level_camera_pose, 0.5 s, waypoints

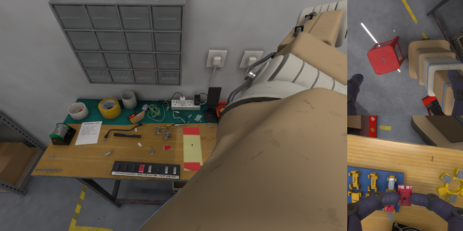R 347 627 282, 0 100 -1, -100 0 -5, 13, tips 0 -15 130, 0 14 130. L -380 349 -159, 0 100 0, 57 0 82, 126, tips 0 75 146, 0 -74 147. Base. Head -55 50. Camera 688, 0 77 64, 100 0 0
R587657320500600499400500495013t500500500i500500500 L405587210500600500557500582126t500500500i500500500 B500500500 E500500

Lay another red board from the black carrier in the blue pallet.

R607661329500600499400500503000t500503499i500497498 E502500
